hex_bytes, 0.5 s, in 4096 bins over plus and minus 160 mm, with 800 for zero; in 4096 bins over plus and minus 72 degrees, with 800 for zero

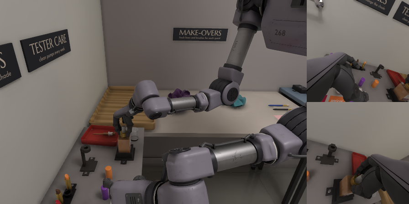R -114 461 674, 0 100 -1, -83 1 55, 23, tips 14 27 124, 22 65 126, 5 64 125, -12 42 56, -28 40 51. L -74 429 392, -22 57 79, 96 0 27, 46, tips 15 -4 124, 24 -88 126, 5 -43 74, -11 -40 66, -27 -38 59. Base. Camera 574, 1 43 90, 100 -2 0

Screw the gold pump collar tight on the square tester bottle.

7F98028007FE806E37EA5800800800800800800800800800800800800800800800800800800800800800835800800800800800800800800800800800800800800800800800800
